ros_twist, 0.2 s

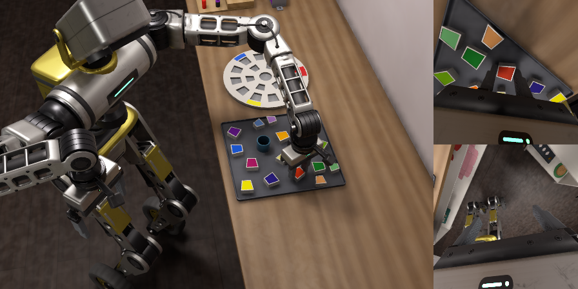R 279 -291 292, 0 0 -100, 0 -100 0, 110. L 532 193 26, 0 0 -100, -43 -90 0, 36. Base. Camera 779 -609 1172, -34 52 -78, 85 52 -3

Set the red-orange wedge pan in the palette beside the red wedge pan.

right_twist: {linear: {x: 0.000, y: 0.000, z: 0.000}, angular: {x: 0.00, y: 0.00, z: 0.00}}
right_gripper: {position: 0.110}
left_twist: {linear: {x: 0.000, y: 0.000, z: 0.000}, angular: {x: 0.00, y: 0.00, z: 0.00}}
left_gripper: {position: 0.029}
cmd_vel: {linear: {x: 0.000, y: 0.000}, angular: {z: 0.00}}
